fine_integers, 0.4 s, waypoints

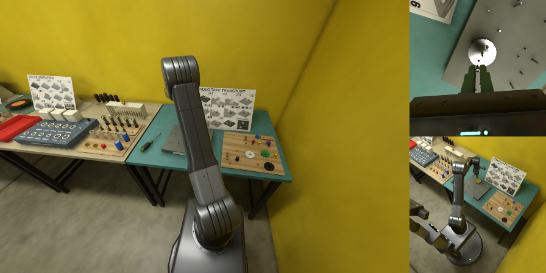R 622 236 967, 0 -1 -100, -85 -52 0, 8. Base. Head 8 43. Camera -86 14 1529, 72 10 -69, 14 -99 0
62164,23644,96719,27373,-15279,46,785,0,0,0,1410,7590

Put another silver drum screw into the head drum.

62164,23644,95319,27438,-15285,3,0,5,-28,-13,1401,7587
